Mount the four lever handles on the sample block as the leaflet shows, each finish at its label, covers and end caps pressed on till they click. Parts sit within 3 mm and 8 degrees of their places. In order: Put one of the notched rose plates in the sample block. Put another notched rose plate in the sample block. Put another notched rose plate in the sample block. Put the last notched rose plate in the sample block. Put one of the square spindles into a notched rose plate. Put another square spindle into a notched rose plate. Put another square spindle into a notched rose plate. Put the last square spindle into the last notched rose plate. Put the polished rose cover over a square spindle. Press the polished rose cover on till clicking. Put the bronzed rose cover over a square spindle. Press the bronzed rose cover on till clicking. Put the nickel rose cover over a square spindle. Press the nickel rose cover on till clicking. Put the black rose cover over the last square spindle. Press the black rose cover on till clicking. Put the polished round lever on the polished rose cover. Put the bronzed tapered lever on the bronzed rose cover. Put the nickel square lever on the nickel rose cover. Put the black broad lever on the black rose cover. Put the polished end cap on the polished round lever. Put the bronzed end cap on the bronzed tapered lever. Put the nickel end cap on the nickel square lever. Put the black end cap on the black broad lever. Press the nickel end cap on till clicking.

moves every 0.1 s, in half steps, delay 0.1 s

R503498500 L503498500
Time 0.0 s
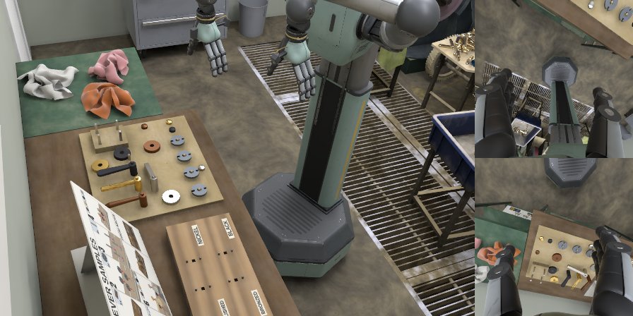C543 R486725608500600500568500427126t500425645i523574647m500574647r477574647e467645677 L550708557500600500430500572126t500576645i523426647m500426647r477426647e613632520

R501494502 L503494500
R501482502e500484497 L501482502e497484500
R501466502e500466497 L503466503e497468500
R504452502e500458497 L503454503e498458501
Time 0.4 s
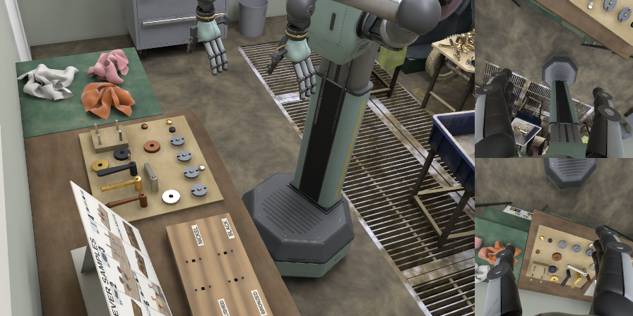C543 R485722608501600500568500427126t500425645i523574647m500574647r477574647e467643677 L550705557501600500430500572126t500576645i523426647m500426647r477426647e613631520

R504450502e500460497 L504452502e498458501
R503452500e500458497 L503452500e498458501
R503458500e500460497 L503456500e497460500
R503460500e500460497 L503460500e497462500
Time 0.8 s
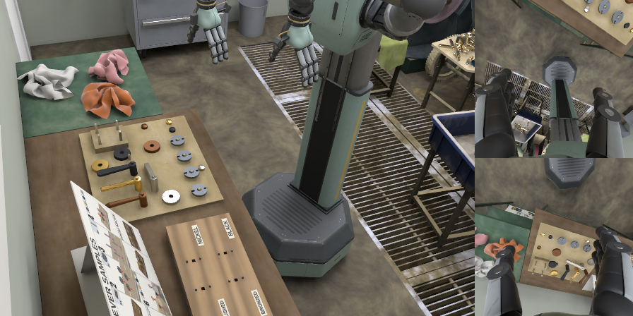C543 R486712608500600500568500427126t500425645i523574647m500574647r477574647e467634677 L550695557500600500431500572126t500576645i523426647m500426647r477426647e613621521

R501462502e499462496 L501464502e497464500
R501460502e499462496 L501460502e497462500
R504466502e497464497 L503466503e496464498
R504478502e496474495 L504480502e496474495
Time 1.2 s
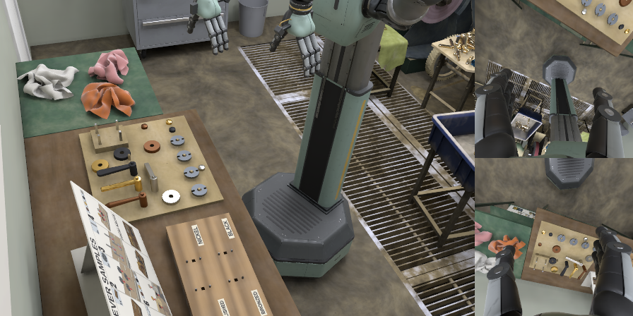C543 R485703608500600500568500427126t500425645i523574647m500574647r477574647e467625677 L550687557500600500430500572126t500576645i523426647m500426647r477426647e613612521

hold
hold
hold
L501496502
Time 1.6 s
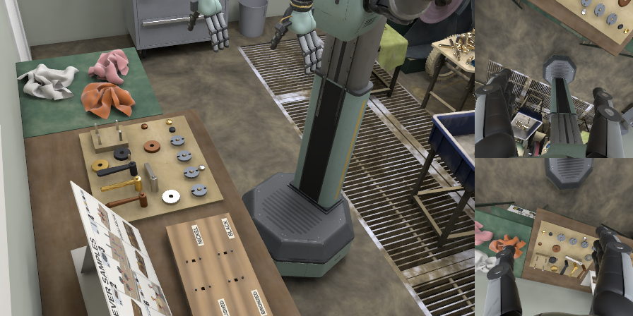C543 R486702608500600500568500427126t500425645i523574647m500574647r477574647e467622677 L550686557501600500431500572126t500576645i523426647m500426647r477426647e613609520

hold
B502501502
B507505507
B515510514
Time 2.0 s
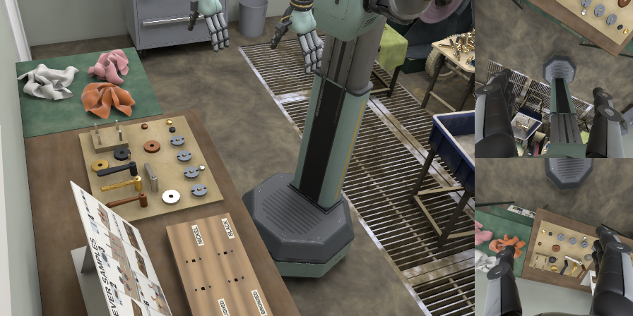C543 R486702607500600500569500427126t500425645i523574647m500574647r477574647e467622677 L550685557501600500430500572126t500576645i523426647m500426647r477426647e613609520

B523515522
B531521530
B537526536
B541529540
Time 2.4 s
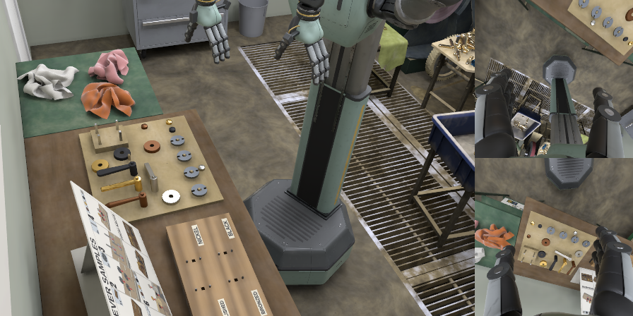C543 R486702586500600500574500433126t500425645i523574647m500574647r477574647e463622656 L554685540501600500425500566126t500576645i523426647m500426647r477426647e619609510

B546532546
B549534548
B549535549
B551537551
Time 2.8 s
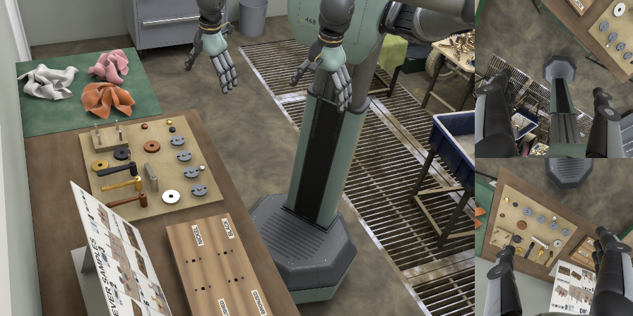C543 R491702546500600500582500443126t500425645i523574647m500574647r477574647e459622615 L565685510501600500417500555126t500576645i523426647m500426647r477426647e632609490

B550536550
R506498501 B549535549
B546533547
B542529542
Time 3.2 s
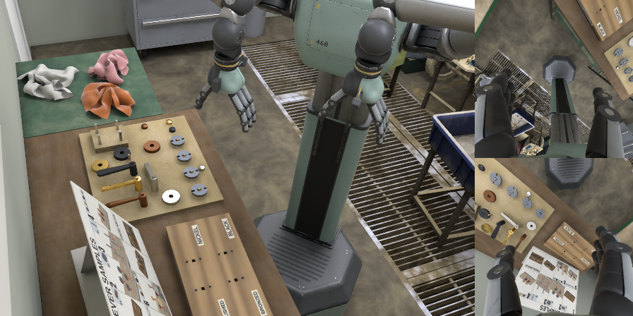C543 R504702504500600501590500457126t500425645i523574647m500574647r477574647e461622568 L582685480500600501409500542126t500576645i523426647m500426647r477426647e652609470

B536524535
B531521530
B523516523
B516511516
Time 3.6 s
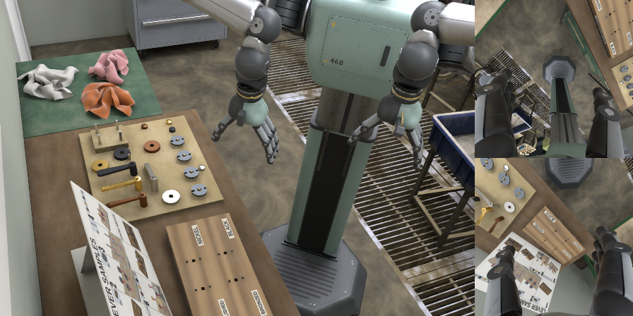C543 R516702476500600501594500466126t500425645i523574647m500574647r477574647e467622533 L597686460500600501405500532126t500576645i523426647m500426647r477426647e668609458

B508505508
hold
hold
hold
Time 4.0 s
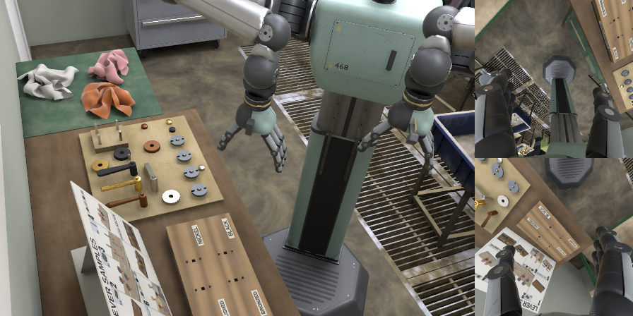C543 R519702471500600501595500468126t500425645i523574647m500574647r477574647e469622524 L600685457500600501405500530126t500576645i523426647m500426647r477426647e672609455

hold
hold
hold
hold
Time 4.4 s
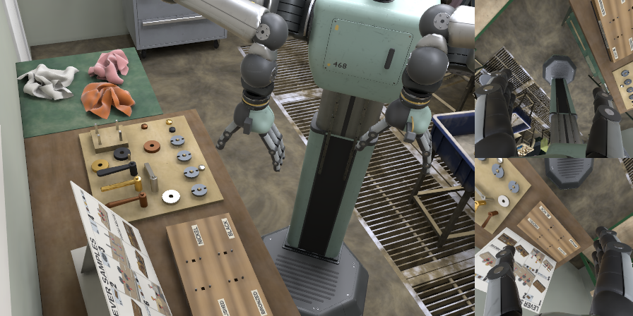C543 R518702471500600501595500468126t500425645i523574647m500574647r477574647e469622524 L599685457500600501405500530126t500576645i523426647m500426647r477426647e672609455

hold
hold
R499500506
R491506508t500503500i500496500m500496500r500496500e498494510
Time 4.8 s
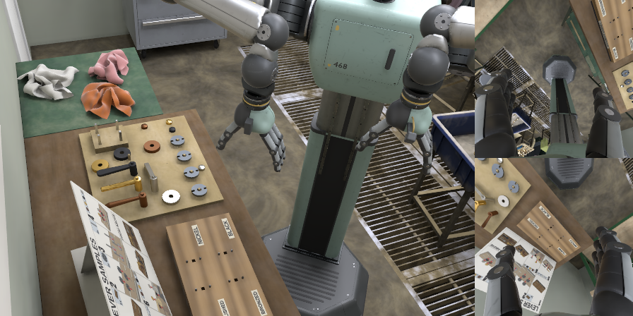C543 R518702472500600501595500468126t500425645i523574647m500574647r477574647e469622524 L600685457500600500405500530126t500576645i523426647m500426647r477426647e672609455

R480514513t500507500i500493500m500493500r500493500e493490521
R463524524500498500500t500510500i500491500m500491500r500491500e486492537
R446534535500496500500t500510500i500490500m500490500r500490500e480494552
R432542547498494501500t500509500i500490500m500490500r500490500e472508564
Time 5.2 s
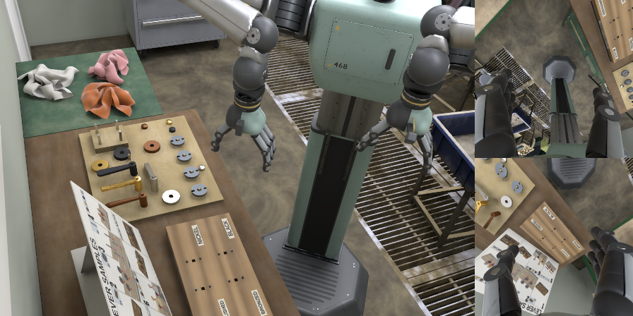C543 R512706475500600501595500469114t500433646i523565647m500565647r477565647e468620529 L600685457500600501405500530126t500576645i523426647m500426647r477426647e672609455

R423548551498494501500t500507499i500489499m500489499r500489499e463532566
R420552551500494500500t500506499i500489499m500489499r500489499e460548565
R420556551500494500500t500506500i500489500m500489500r500489500e464556567
R423554551500494503500t500507499i500490500m500490500r500490500e470556568
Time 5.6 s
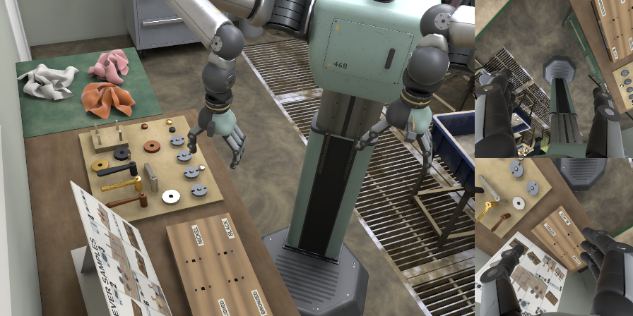C543 R496717486501600500596499474092t500441645i523551646m500551646r477551646e460626544 L599685457500600500405500530126t500576645i523426647m500426647r477426647e672609455

R425554550500496503500t500508499i500489500m500489500r500489500
R425554550501496502500t500509500i500495500m500495500r500495500
R423556551501494502500t500510500i500495500m500495500r500495500
R426556549500494503500t500510500
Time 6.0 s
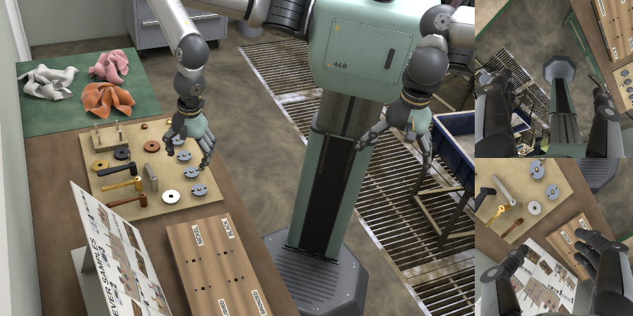C543 R479730496501600500597499477074t500450645i523541646m500541646r477541646e454640560 L599685457500600501405500530126t500576645i523426647m500426647r477426647e672609455

R428560550498496501500t500501500
R429562549498496501500t500508500i500493500m500493500r500493500e501562558
R434560545500494503500t500502500i500499500m500499500r500499500e505548547
R445552537t500501500
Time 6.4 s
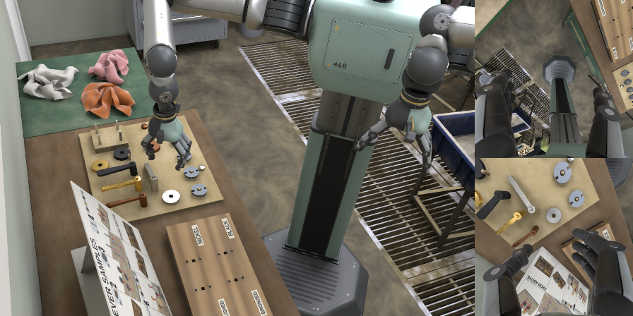C543 R463744507501600500598499481062t500457645i523536646m500536646r477536646e454654575 L599685457500600501405500530126t500576645i523426647m500426647r477426647e672609455

R462540523500498503500t500502500
R480530516
R490520510
R497512505
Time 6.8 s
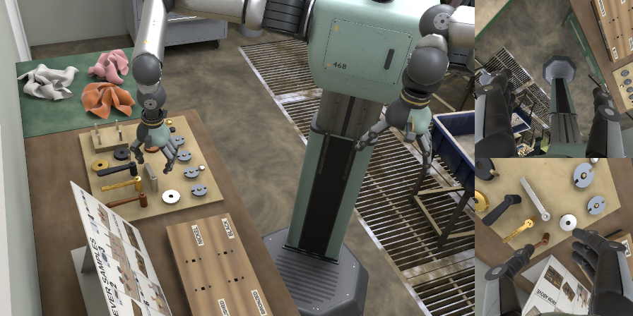C543 R455753512500600500599500483061t500459645i523538646m500538646r477538646e455658580 L599685457500600500405500530126t500576645i523426647m500426647r477426647e672609455

R501506502
hold
hold
hold
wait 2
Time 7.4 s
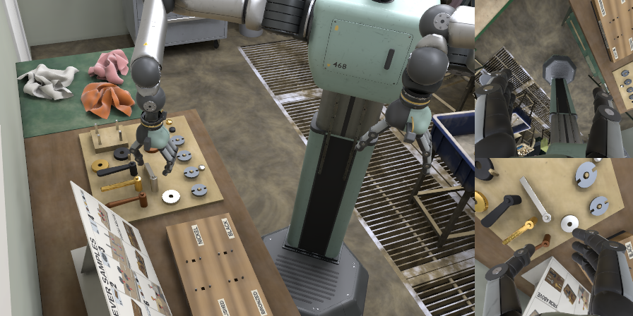C543 R455754512500600500599500483061t500459645i523538646m500538646r477538646e455659580 L599685457500600500405500530126t500576645i523426647m500426647r477426647e672609455

R504494502
hold
hold
hold
R511494504500506500500
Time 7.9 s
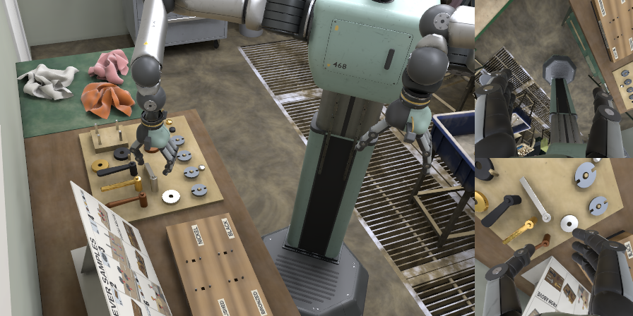C543 R455754512500600500599500483061t500459645i523538646m500538646r477538646e455659581 L599685457500600500405500530126t500576645i523426647m500426647r477426647e672609455

R523492507500516500500
R543502509500532500500
R560516511499550498500
R574530515499566498500
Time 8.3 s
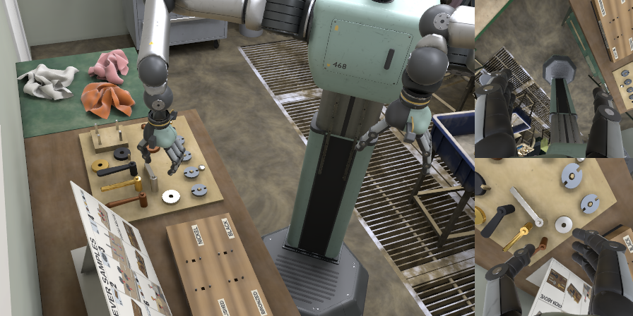C543 R461754513500600500594500466061t500459645i523538646m500538646r477538646e455659581 L599685457500600500405500530126t500576645i523426647m500426647r477426647e672609455

R579538516500576500500
R582544516500578500500e495502471 Le499500498
R585550516499578498500
R578552517499572498500
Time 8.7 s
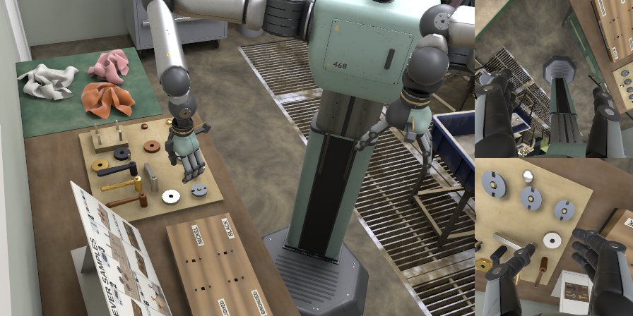C543 R476762516500600500564500423061t500459645i523538646m500538646r477538646e454659578 L599685457500600500405500530126t500576645i523426647m500426647r477426647e672609455

R557540513497550500500
R531526506497526500500
R519518505500512500500
R510510502
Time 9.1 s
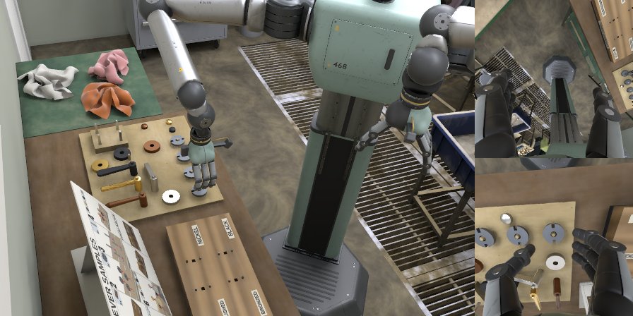C543 R487771518500600500535500406061t500459645i523538646m500538646r477538646e453661571 L599685457500600500405500530126t500576645i523426647m500426647r477426647e672609455

R504506502
hold
hold
hold
R500530500
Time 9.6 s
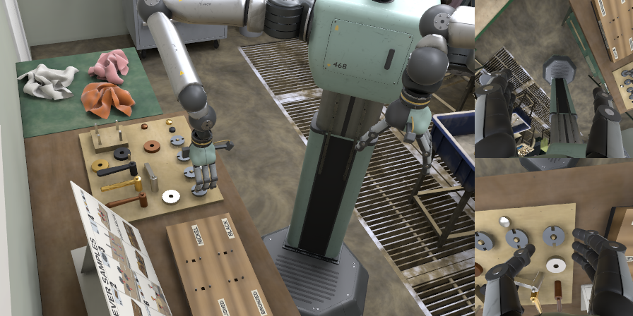C543 R488773518500600500535500406061t500459645i523538646m500538646r477538646e453661570 L599685457500600500405500530126t500576645i523426647m500426647r477426647e672609455

R497560500e498522476
R498554501e501526482
R500532503e501516489
R501516502
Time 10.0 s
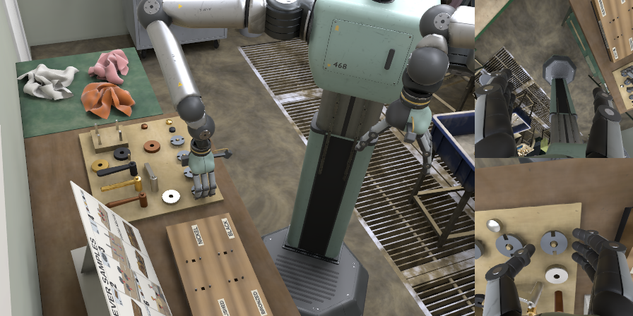C543 R487782518500600500535500406061t500459645i523538646m500538646r477538646e453665566 L599685457500600500405500530126t500576645i523426647m500426647r477426647e672609455

R503508500
hold
R503500500
Rt500502500i500498500m500498500r500498500
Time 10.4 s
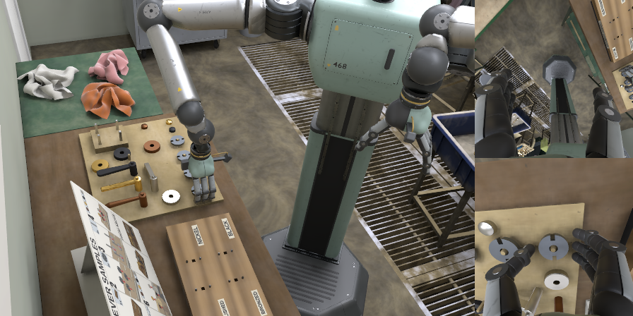C543 R487785518500600500535500406061t500459645i523538646m500538646r477538646e453666565 L599685457500600500405500530126t500576645i523426647m500426647r477426647e672609455

Rt500505500i500495500m500495500r500495500
Rt500509500i500492500m500492500r500492500
Rt500511500i500489500m500489500r500489500
Rt500512500i500488500m500488500r500488500
Rt500503500i500496500m500496500r500496500
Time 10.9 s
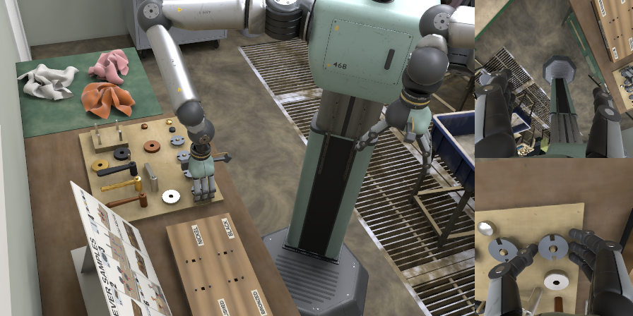C543 R487785518500600500535500406047t500466645i523531647m500531647r477531646e453666565 L599685457500600500405500530126t500576645i523426647m500426647r477426647e672609455

Rt500504499i500502500m500498499r500502500
Rt500509497i500501499m500495498r500501499
Rt500513496i500498499m500493498r500498499
Rm500492498
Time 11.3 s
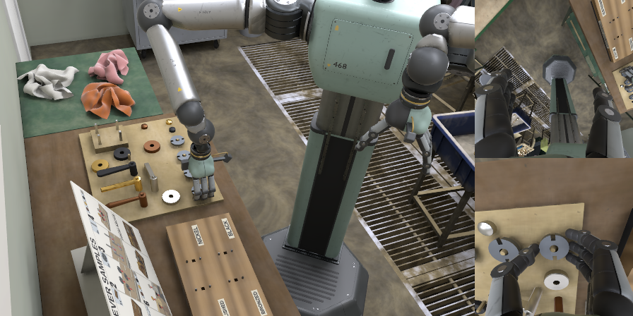C543 R487785518500600500535500406045t500468645i523527646m500531647r477527646e453666565 L599685457500600500405500530126t500576645i523426647m500426647r477426647e672609455

Rt500513497i500496499m500488498r500496499
R503498500t500512497
Ri500497500r500497500
R503496500m500487498
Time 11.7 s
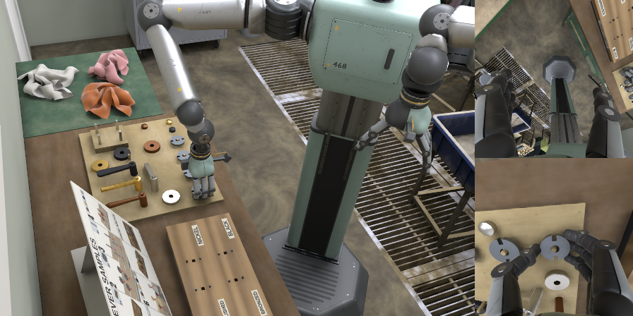C543 R487785518500600500535500406044t500470644i523523645m500532647r477523645e453666565 L599685457500600500405500530126t500576645i523426647m500426647r477426647e672609455

R503486500r500498500
R503474495m500486497
R506466469
R510466438
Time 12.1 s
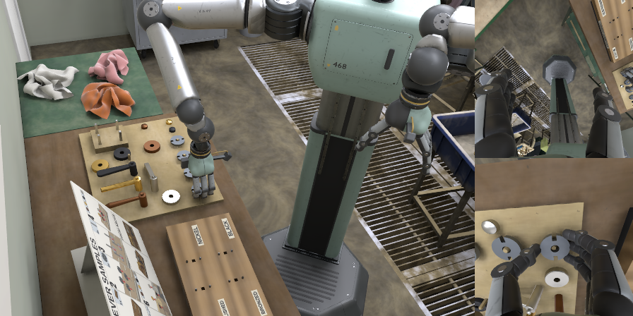C543 R487782518500600500535500406044t500470644i523522646m500532647r477523646e453665566 L599685457500600501405500530126t500576645i523426647m500426647r477426647e672609455

R511472414
R514476396e506498403
R514482389e513494395 L503500500
R512484390500502500500e519496400
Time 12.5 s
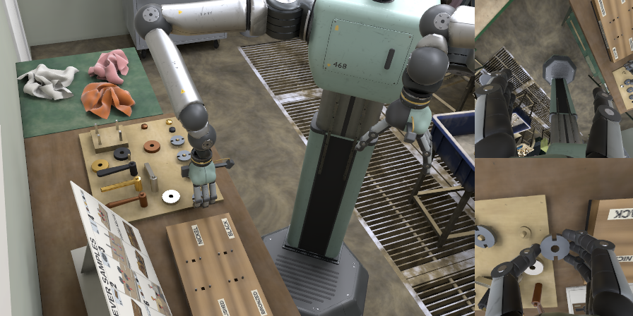C543 R489776500500600500535500406044t500470644i523522646m500532647r477523646e454665551 L599685457500600500405500530126t500576645i523426647m500426647r477426647e672609455

R513486392e524498406
R515488391e533504404
R515490391e539504407
R513492392e544500408
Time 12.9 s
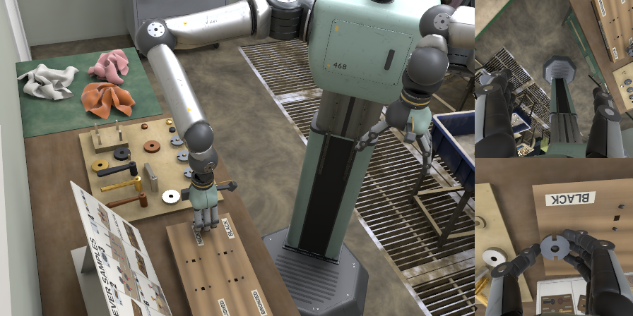C543 R490774476500600500534500406044t500470644i523522646m500532647r477523646e459665530 L599685457500600500405500530126t500576645i523426647m500426647r477426647e672609455

R512494390497502500500e549502412
R512494390
R514496389
R513502398
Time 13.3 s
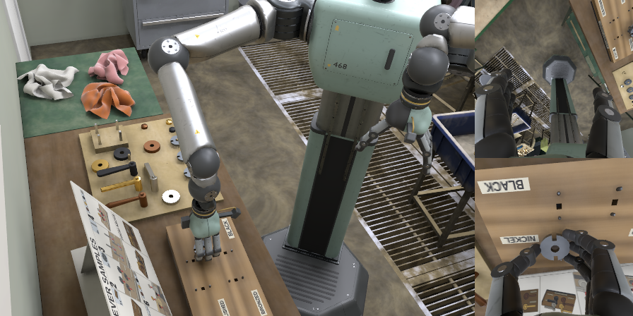C543 R493773451501600500533500406044t500470644i523522646m500532647r477523646e469665511 L599685457500600500405500530126t500576645i523426647m500426647r477426647e672609455

R510502413
R507502435
R505504458498502501500
R504506476
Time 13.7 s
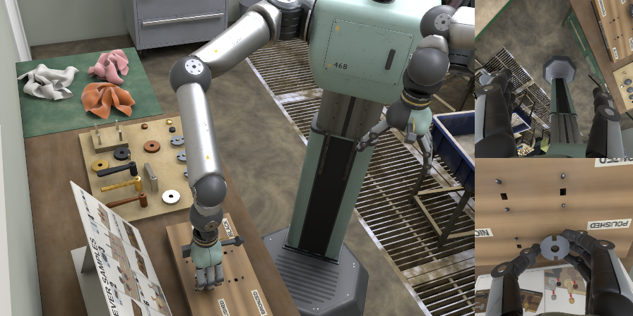C543 R494774431501600500533500406044t500470644i523522646m500532647r477523646e483668496 L600685457500600500405500530126t500576645i523426647m500426647r477426647e672609455

R502506490
R500504497
hold
hold
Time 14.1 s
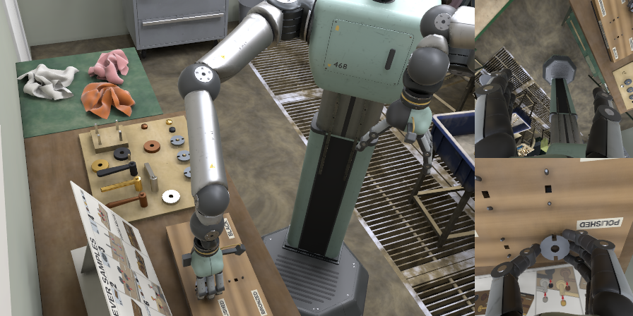C543 R495776427500600500532500405044t500470644i523522646m500532647r477523646e487670493 L600685457500600500405500530126t500576645i523426647m500426647r477426647e672609455

hold
hold
hold
R500498503
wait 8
R499496506
R496496508
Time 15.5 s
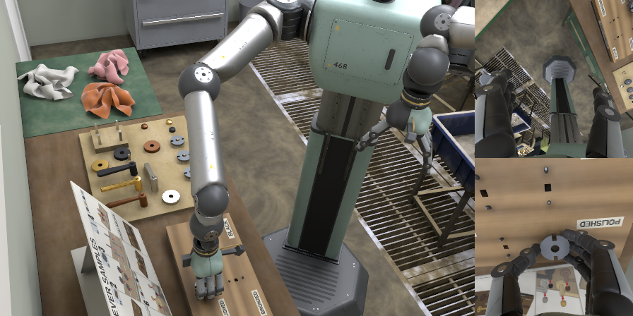C543 R494776427500600499532499405044t500470644i523522646m500532647r477523646e487670493 L600685457500600501405500530126t500576645i523426647m500426647r477426647e672609455

R498500507
R501506504500498500500
R503508503
R501506502t500511498i500498499r500498499
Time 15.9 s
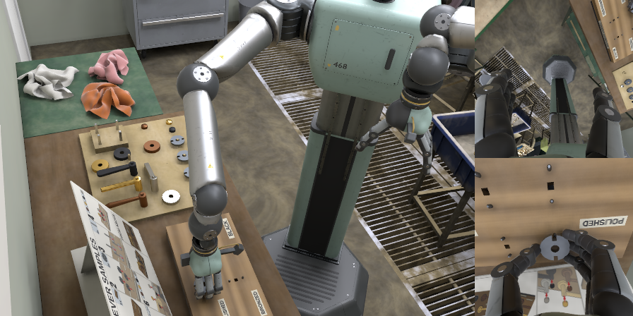C543 R494777428500600499533499405044t500470644i523522646m500532647r477523646e486670494 L600685457500600500405500530126t500576645i523426647m500426647r477426647e672609455

R501502502
Rm500488497
Rm500487497
hold
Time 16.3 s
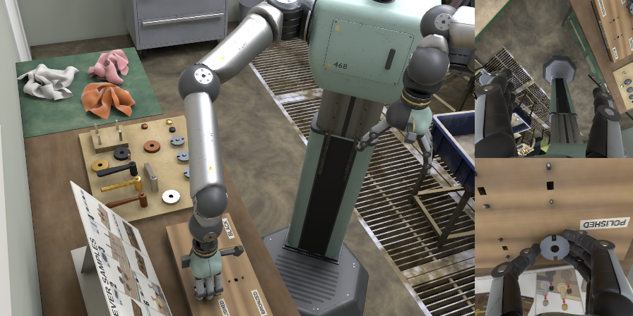C543 R494778428500600499533499406044t500470645i523522645m500532647r477522645e487671494 L600685457500600500405500530126t500576645i523426647m500426647r477426647e672609455

Rt500508499i500499500m500490498
Rt500503500m500496500r500499500
Rt500499500i500501500m500501500r500501500
hold
Rt500499500i500501500m500501500r500501500
Rt500499500i500502500m500501500r500501500
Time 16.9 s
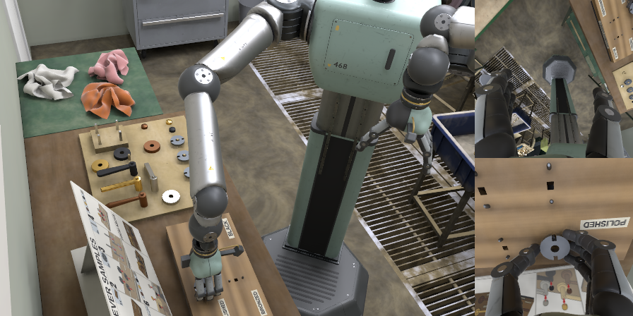C543 R494778428500600499533499406047t500469645i523523645m500533647r477523645e487671494 L600685457500600501405500530126t500576645i523426647m500426647r477426647e672609455

Rt500497500i500503500m500503500r500503500
Rt500493500i500509501m500506500r500509501
Rt500492500i500510501m500507500r500510501
Rt500493500
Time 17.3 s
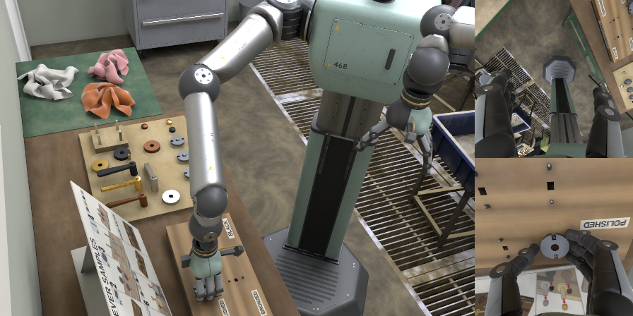C543 R494778428500600499533499406054t500465645i523528646m500536647r477529646e487671494 L600685457500600500405500530126t500576645i523426647m500426647r477426647e672609455

Ri500505500m500504499
Rt500500499r500502500
Rt500501500m500500499
Rt500502500m500495500
R500496503t500502500
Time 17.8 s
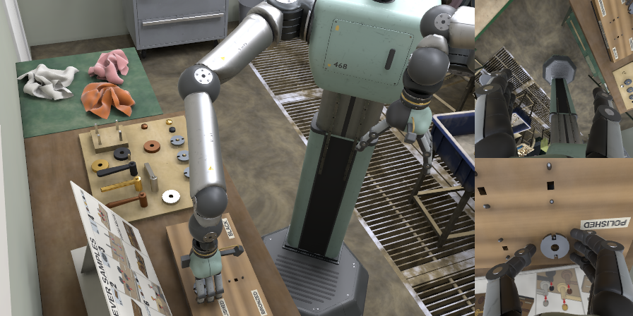C543 R494778428500600499533499406062t500461645i523535646m500541646r477534646e487671494 L600685457500600501405500530126t500576645i523426647m500426647r477426647e672609455

Rm500500501
R501496502t500505499i500498500m500499500r500498500
Rt500501500i500500501m500498500r500501500
Rm500497500r500501500
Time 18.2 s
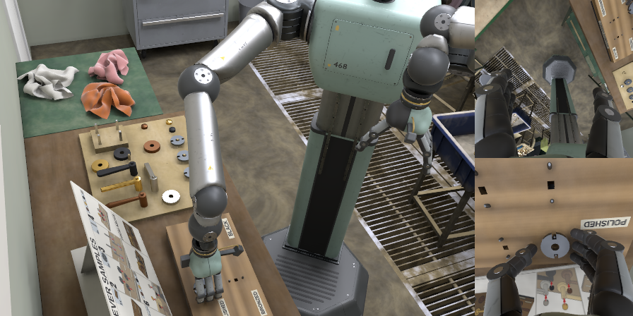C543 R494777428500600499533499406057t500463645i523535646m500538646r477534646e487671494 L600685457500600500405500530126t500576645i523426647m500426647r477426647e672609455

Ri500501500
hold
R501494504t500498500i500502499m500501500r500502500
R501484504t500496500i500504500m500503500r500504500
R499472506
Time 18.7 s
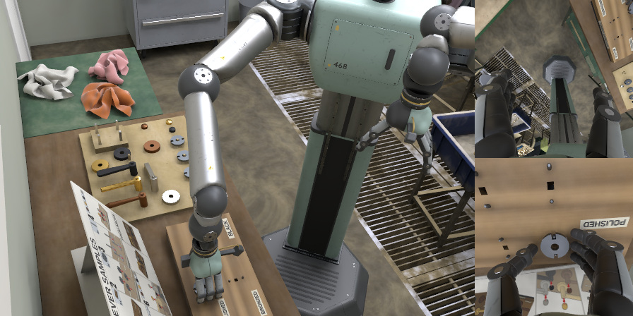C543 R494777428500600499533499406054t500464645i523535646m500535646r477535646e487671494 L600685457500600501405500530126t500576645i523426647m500426647r477426647e672609455

R497464525e476472512
R494464553
R490474583m500501500
R486486601
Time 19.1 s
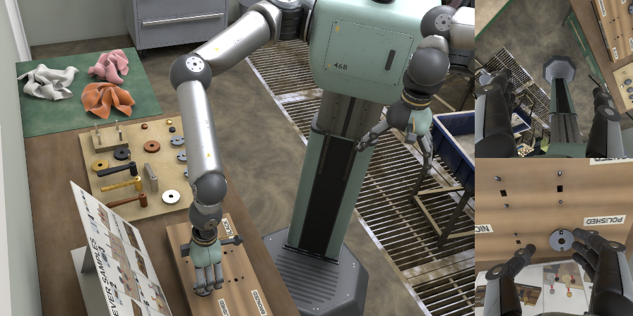C543 R493771433500600499533499406059t500461645i523538647m500538646r477538646e480665499 L600686457500600501405500530126t500576645i523426647m500426647r477426647e672609455

R484494608
R485496609
R486500611e452494577
R487502608502498499500e459492577
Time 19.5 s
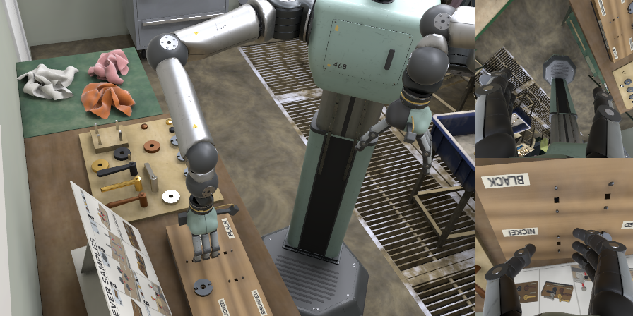C543 R490769456500600499533499406060t500460645i523538647m500538646r477538646e465663517 L599685457500600501405500530126t500576645i523426647m500426647r477426647e672609455

R487502608
R486502611
R487502608
R485504609
